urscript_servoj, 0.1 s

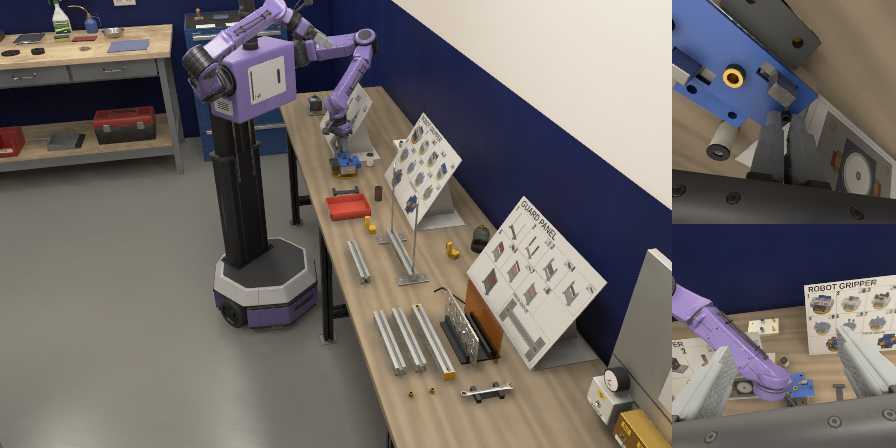R joints 130 39 101 116 86 69 18, 388 49 560, 47 67 -57, 82 -57 0, 94. L joints 105 41 53 126 55 86 -39, 372 169 89, 3 18 -98, -99 14 0, 9. Torso joints 815. Base. Camera 1741 -1558 1138, -53 65 -54, 78 63 -2
servoj([2.2708, 0.6855, 1.7570, 2.0328, 1.5072, 1.1992, 0.3089]) # right
rq_move(0) # right
servoj([1.8327, 0.7176, 0.9331, 2.2001, 0.9661, 1.5007, -0.6824]) # left
rq_move(231) # left
set_torso([0.815])
set_base([0.000, 0.000, 0.0000])

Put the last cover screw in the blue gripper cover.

servoj([2.2699, 0.6866, 1.7568, 2.0319, 1.5079, 1.1992, 0.3066]) # right
servoj([1.9344, 0.7103, 0.8175, 2.2721, 0.9205, 1.3227, -1.2586]) # left
rq_move(254) # left
set_base([0.000, 0.000, -0.0002])
